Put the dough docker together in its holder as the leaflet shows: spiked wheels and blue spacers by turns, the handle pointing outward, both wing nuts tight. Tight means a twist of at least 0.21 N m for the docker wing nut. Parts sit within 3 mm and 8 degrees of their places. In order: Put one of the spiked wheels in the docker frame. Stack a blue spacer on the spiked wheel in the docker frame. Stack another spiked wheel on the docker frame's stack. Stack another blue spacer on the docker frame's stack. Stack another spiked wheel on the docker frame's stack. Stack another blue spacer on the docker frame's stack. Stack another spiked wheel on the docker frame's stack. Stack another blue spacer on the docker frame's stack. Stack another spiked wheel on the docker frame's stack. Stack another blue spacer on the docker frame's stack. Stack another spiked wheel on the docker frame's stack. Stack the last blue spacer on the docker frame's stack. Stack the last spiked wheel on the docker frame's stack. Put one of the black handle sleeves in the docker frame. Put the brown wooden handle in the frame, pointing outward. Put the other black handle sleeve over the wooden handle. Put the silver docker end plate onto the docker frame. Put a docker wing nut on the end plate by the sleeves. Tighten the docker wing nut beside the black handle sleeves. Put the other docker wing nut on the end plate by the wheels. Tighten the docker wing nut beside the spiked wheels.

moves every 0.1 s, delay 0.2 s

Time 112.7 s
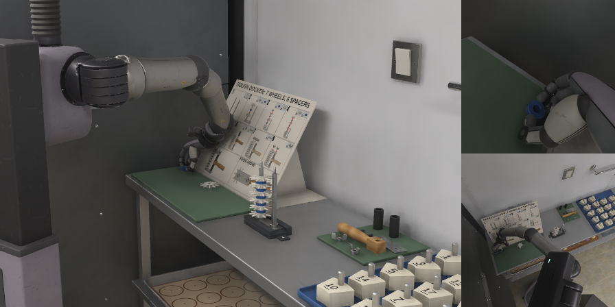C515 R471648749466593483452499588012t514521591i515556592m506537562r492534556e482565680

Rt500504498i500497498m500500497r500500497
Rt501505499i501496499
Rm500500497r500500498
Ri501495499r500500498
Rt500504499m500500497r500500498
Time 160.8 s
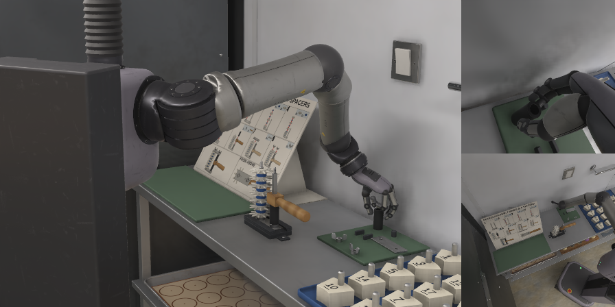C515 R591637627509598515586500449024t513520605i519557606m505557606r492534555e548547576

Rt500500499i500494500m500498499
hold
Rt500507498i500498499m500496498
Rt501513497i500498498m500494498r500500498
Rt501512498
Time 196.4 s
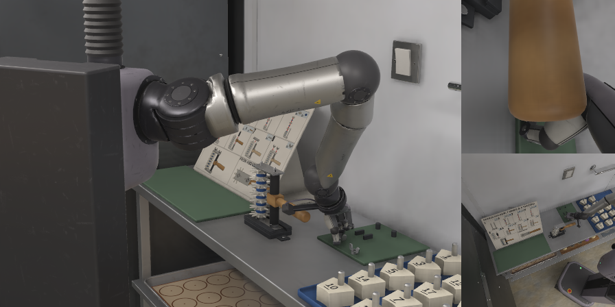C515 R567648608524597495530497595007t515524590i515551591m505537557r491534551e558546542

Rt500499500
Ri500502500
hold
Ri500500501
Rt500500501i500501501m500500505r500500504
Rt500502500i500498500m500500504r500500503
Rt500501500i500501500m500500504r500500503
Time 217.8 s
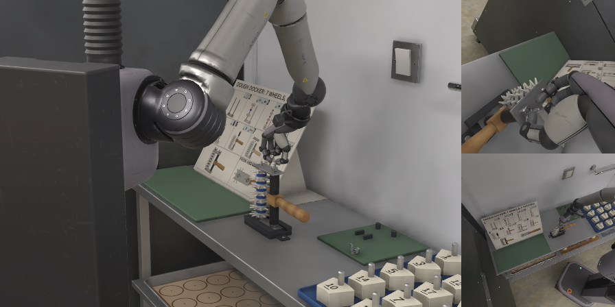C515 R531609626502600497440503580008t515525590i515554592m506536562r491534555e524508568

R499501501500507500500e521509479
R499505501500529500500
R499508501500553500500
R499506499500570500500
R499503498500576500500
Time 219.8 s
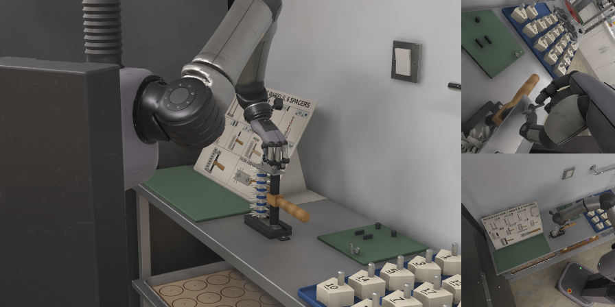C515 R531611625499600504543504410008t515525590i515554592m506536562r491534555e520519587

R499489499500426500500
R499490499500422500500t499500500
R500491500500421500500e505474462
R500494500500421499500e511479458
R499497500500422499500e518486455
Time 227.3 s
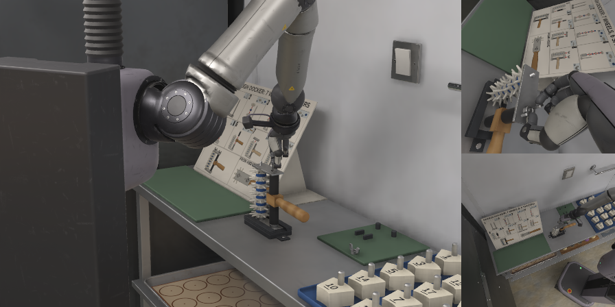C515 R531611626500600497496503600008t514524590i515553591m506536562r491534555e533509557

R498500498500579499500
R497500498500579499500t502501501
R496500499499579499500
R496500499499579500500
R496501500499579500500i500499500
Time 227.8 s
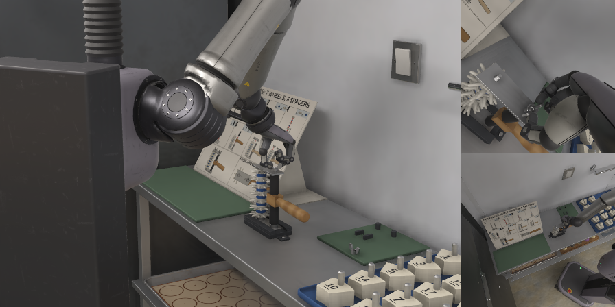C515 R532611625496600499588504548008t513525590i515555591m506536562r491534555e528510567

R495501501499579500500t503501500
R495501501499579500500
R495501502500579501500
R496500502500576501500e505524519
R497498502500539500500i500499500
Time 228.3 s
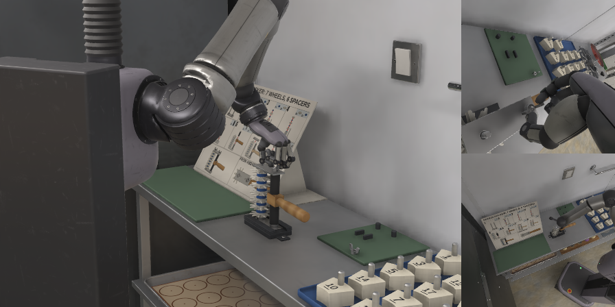C515 R531611625498600503574503433008t515525591i515554592m506536562r491534555e522517583

R498495501500490500500
R499492500500449500500t501500499
R499489499500430500500t500500499
R500489499500423500500e498472470
R500490500500422500500t499499500
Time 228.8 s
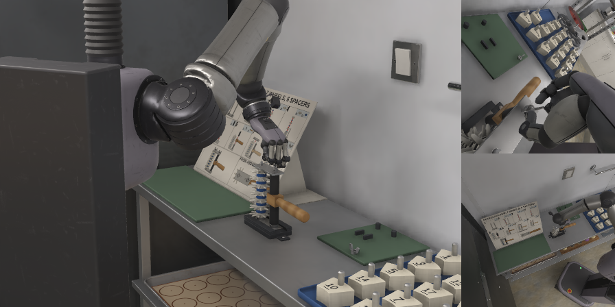C515 R531610625498600503564504423007t516526591i515554592m506536562r491534555e522519585

R500493500500421500500
R499496500500421500500
R499498500500421499500t499500500
R498499500500422499500
R498499501500422500500
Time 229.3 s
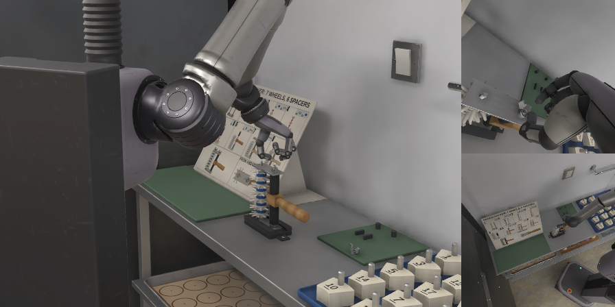C515 R531607625496600499597504523008t515525590i515554592m506536562r491534555e525509570

R498500501500422500500
R498500500500426500500
R499499502502433499500e468480514
R499498503502437499500e461482532
R499501504502434500500
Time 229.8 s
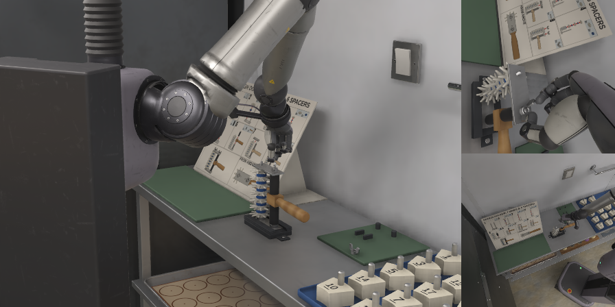C515 R531607625499600495524505597008t515525590i515554592m506536562r491534555e534509553

R498506500500434501500e493510535
R500507496498451501500e502512525
R500504497499473501500e502508514
Re501503505
hold
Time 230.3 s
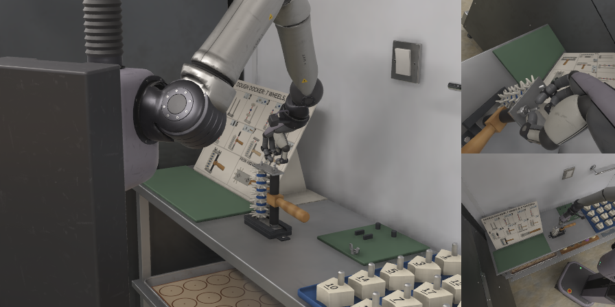C515 R531609626502600497444503583008t515525590i515554592m506536562r491534555e525507566

hold
hold
Re504501496
Re511503491
Re516505486
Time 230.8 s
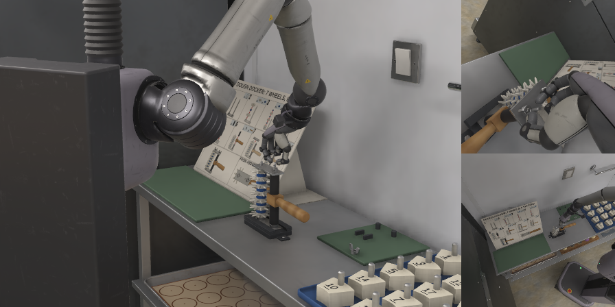C515 R531609626502600497440503580008t515525590i515554592m506536562r491534555e525508567

Re518506484
R499503500500518500500
R499507500500542500500
R499508499500563500500
R499505498500574500500
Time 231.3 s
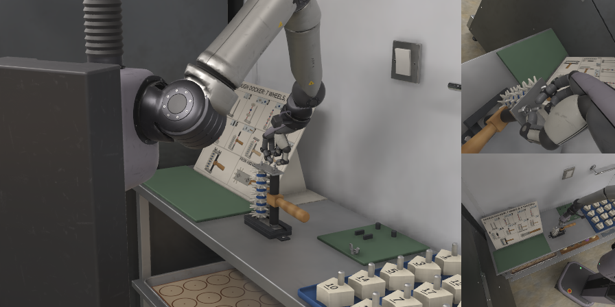C515 R531609626501600497448503585008t515525590i515554592m506536562r491534555e531510562

R499502496499577500500
R499500496499579500500
R499500497499579500500
R498500498500579499500
R497500498500579499500t502501501
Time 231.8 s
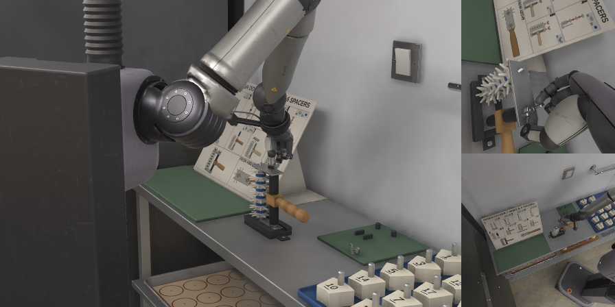C515 R531611625497600497547504588008t513525590i515554592m506536562r491534555e534511557

R497500499500579499500
R496500499499579500500
R495500500499579500500
R495501501499579500500t503501500
R495501501500579500500
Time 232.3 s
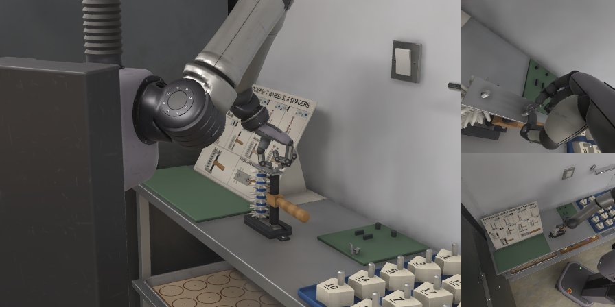C515 R532611625496600501600504496008t514525591i515554592m506536562r491534555e525512573

R496501502500579500500t502500499
R496500502500577500500e504524520
R497498502500543501500
R498495501500495501500
R499492500500453500500
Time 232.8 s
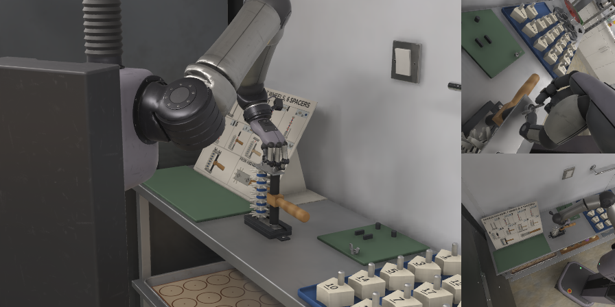C515 R530611625499600503542504409008t515525591i515554592m506536562r491534555e524521585

R499489499500431500500
R500489499500424499500e497472471
R500490500500422500500t499500500e503473465
R500493500500422499500
R499495500500421500500
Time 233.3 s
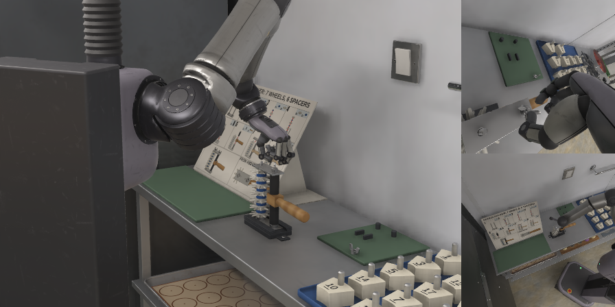C515 R531608625497600502590504456008t516525590i515554592m506536562r491534555e523515580

R499498500500421500500
R498499501500421500500
R498499501500421499500
R498500501500422499500e515500460
R498500501500424500500
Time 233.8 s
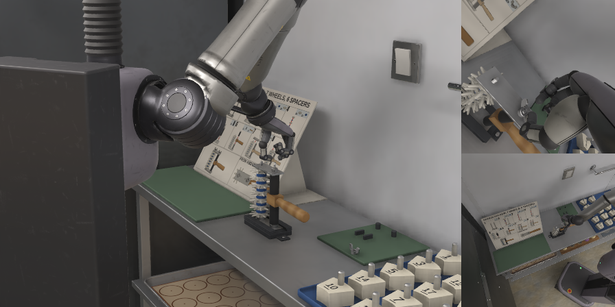C515 R531607625496600498579504561008t515525590i515554592m506536562r491534555e530509562

R499499502501429500500e469480512
R499498503502430500500e467485529
R499502501501428500500
R499506498500434501500e497511532
R500506497499455501500e503511522
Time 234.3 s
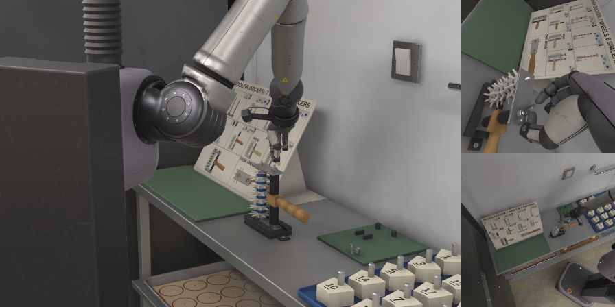C515 R531607626501600497496503600008t515525590i515554592m506536562r491534555e527505558

hold
hold
hold
hold
hold
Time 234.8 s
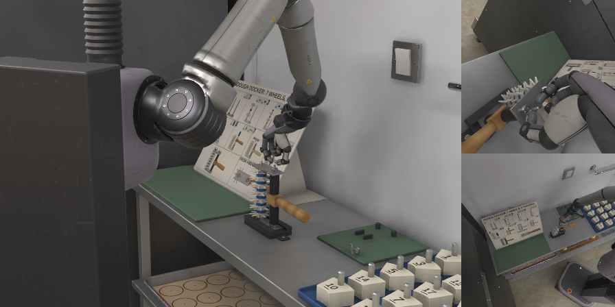C515 R531609626502600497440504580008t515525590i515554592m506536562r491534555e526508566

Re505502496
Re511504490
R498499500e516506486
R499500500500503500500e517506484
R499504500500522500500e512502483
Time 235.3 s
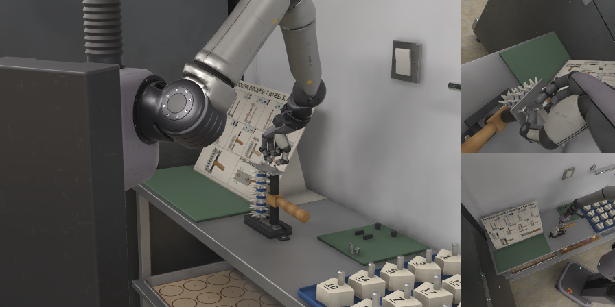C515 R531609626502600497440503580008t515525590i515554592m506536562r491534555e528509565

R499508500500546500500
R498507500500566500500
R499504498500575500500
R499502497500578500500
R499501497499579499500
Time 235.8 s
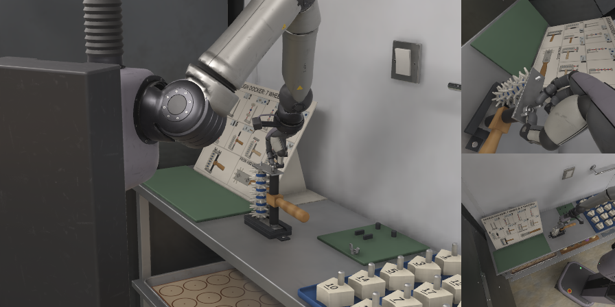C515 R531611626500600497487503599008t514524590i515554592m506536562r491534555e532510558

R499500497499579499500t501501500e484499531
R498500498499579499500
R497500498500579499500t502501500
R496500498500579499500
R495500499500579500500i500501500
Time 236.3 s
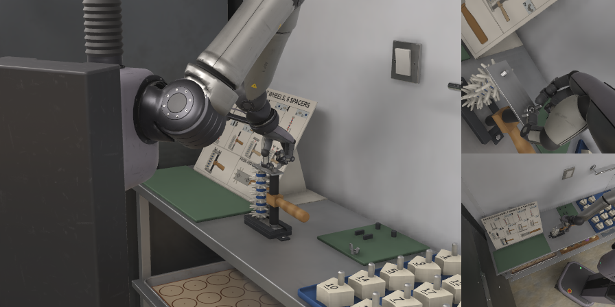C515 R532611625497600498583504555008t513525590i515554592m506536562r491534555e529509564

R495500500500579500500t502501500
R495500501500579500500t502501500
R496501501499579501500i499499499
R496501502499579501500t502501500
R496500502500574501500e506524518
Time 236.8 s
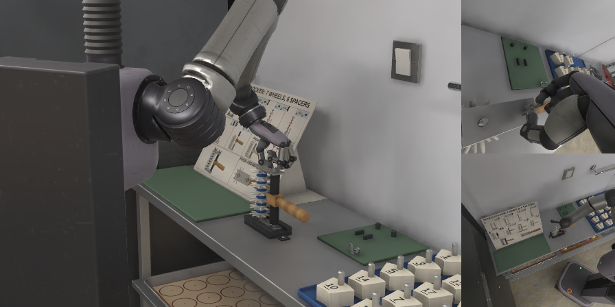C515 R531611625498600503586503449008t514525590i515555592m506536562r491534555e522514581

R497497502500534500500i500499500e501510508
R498494501500486500500
R499491500500447500500
R499489499500429500500t501500500e494473477
R500490499500423500500t500499500e498471469
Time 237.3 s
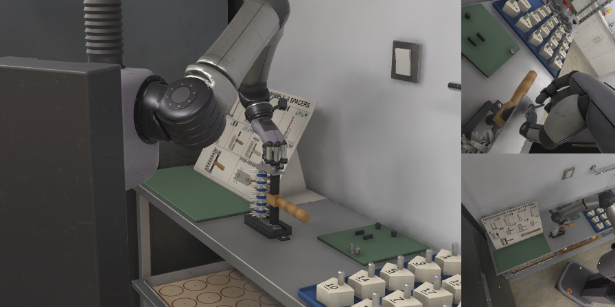C515 R531611625498600503549504413007t515526591i515554592m506536562r491534555e523521586

R500491499500421500500t499499500e503473463
R500494500500421500500
R499496500500421499500t499500500
R499498500500422499500
R498499501500422500500
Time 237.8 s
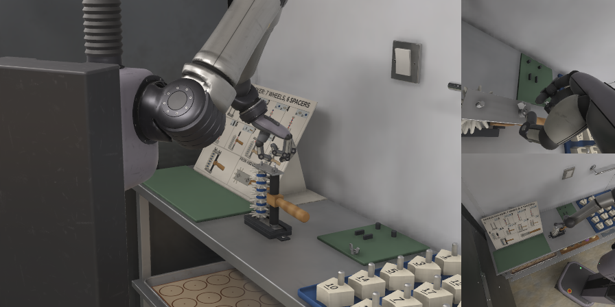C515 R531607625496600500600504504008t515525591i515554592m506536562r491534555e523510574

R498499501500422500500
R498499501500421500500e514499464
R499500501501423499500
R499499502502425499500
R499501502502426500500
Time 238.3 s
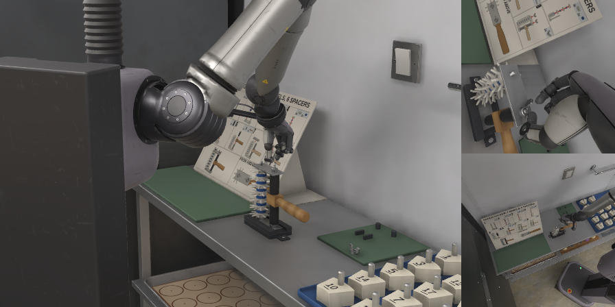C515 R531607625498600496541505591008t515525591i515554592m506536562r491534555e533509555

R498504501501425500500
R499505499499441500500
R499504497499464501500
R499502498
hold
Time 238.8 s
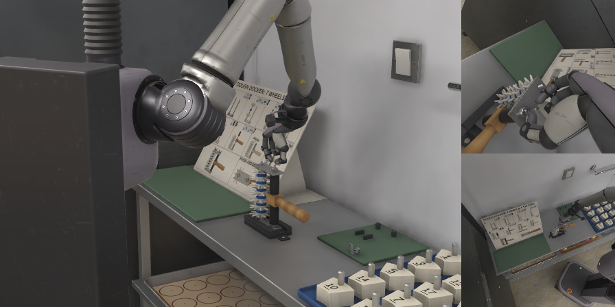C515 R531609626503600498446503584008t515525591i515554592m506536562r491534555e526507564

hold
hold
R499504501500522500500
R499507501500545500500
R499507499500561500500
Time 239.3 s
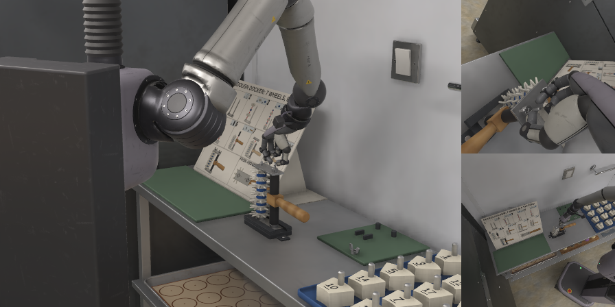C515 R531609626502600498441503580008t515525591i515554592m506536562r491534555e527509566

R499505496499567500500e541520457
R499502495498568500500
R499499497499570500500
R499498498500571499500
R499498499501572499500
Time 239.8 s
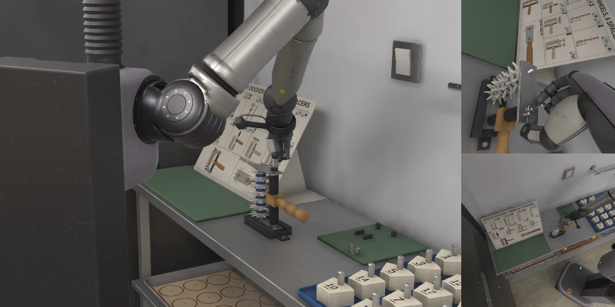C515 R531612625499600496521504598008t514525591i515554592m506536562r491534555e537512554

R498498499501571499500
R498498499501571499500
R497498499500571499500t502501499
R497499500500571499500
R496499500500571499500
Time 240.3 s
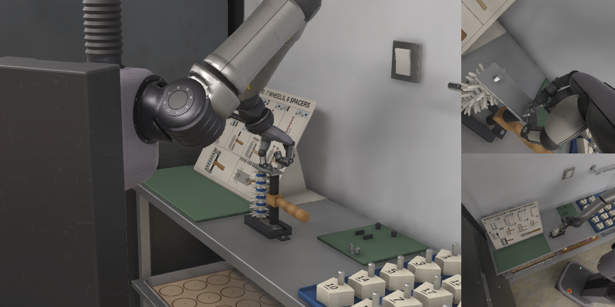C515 R531612625496600499594504534009t513524591i515555592m506536562r491534555e535515565

R496499500500571500500t504502499i500498499
R496499500500571500500t505502499
R496499501500568500500
R496499501499551500500t507503499
Rt510503499
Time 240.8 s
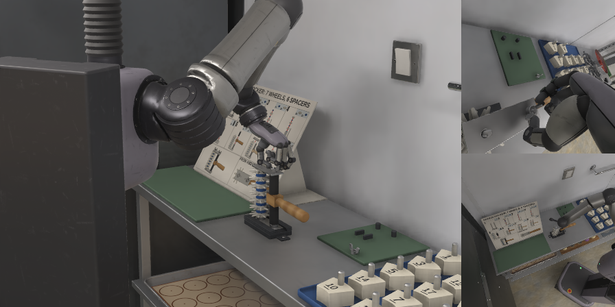C515 R531612625497600503579504439009t509524591i515555592m506536562r491534555e528520581

R497499500500512500500t512503499i499497499
Rt513503499
Rt514504499
hold
R498499500500500500500t515504498i498496499
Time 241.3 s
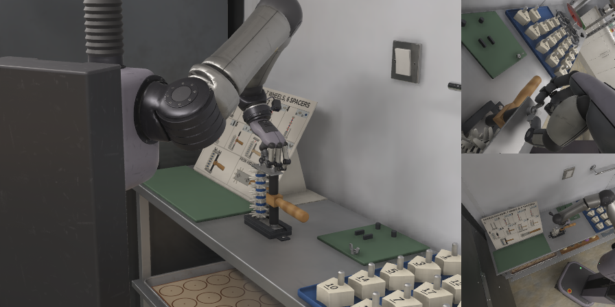C515 R531612625498600503554503416009t508524590i516555592m506536562r491534555e528524584

Rt516505498
Rt516505497
Rt516505497
R499499501500498500500t516503497i498499498
R499498501500488500500t516502497
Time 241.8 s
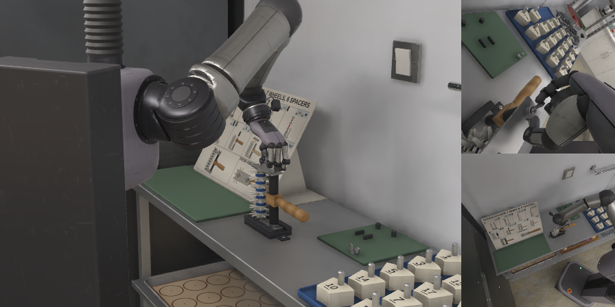C515 R530612625499600503554503416009t510524591i515555592m506536562r491534555e528524584

R498496502500475500500
R498492501500462500500i497500499
R500487500500454500500
R503478497500454500500t512501498
R512476489498464501500t508501498
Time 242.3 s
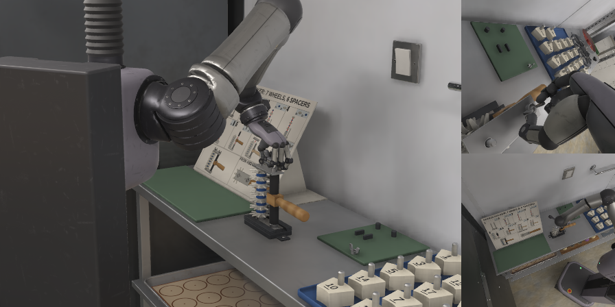C515 R530611625497600502576503436010t517524590i514557592m506536562r491534555e528522583

R529484475496489501500t497499501i499499500
R544497464493505501500t490498502i500501500
R551514459492497500500t489498502
R549528460491478500500i500501500
R545540461491460499500
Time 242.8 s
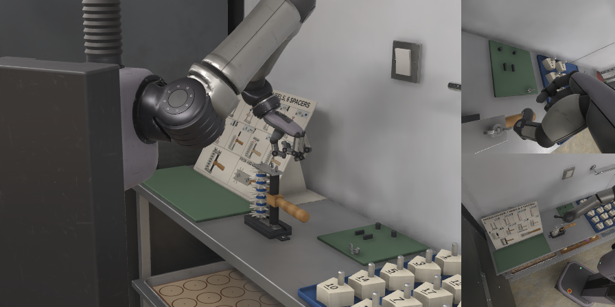C515 R541605617496600496592502461011t520523590i514556591m506536562r491534555e533516570

R542547462492451499500
R541551463492446498500
R539552464492444497500t499500500
R536551465493444495500
R531548468494450495500
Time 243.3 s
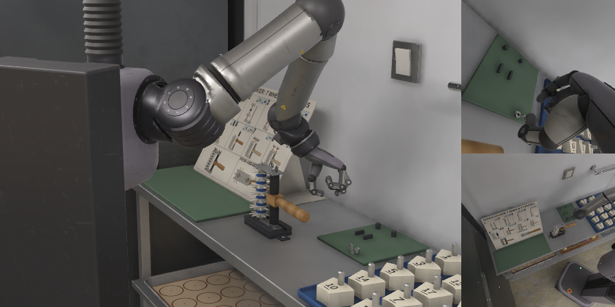C515 R559620602502599485600499509012t515522590i514557591m506536562r491534555e544521557

R521542476496465497500
R513534484498480498500
R505521492
R502510497
hold
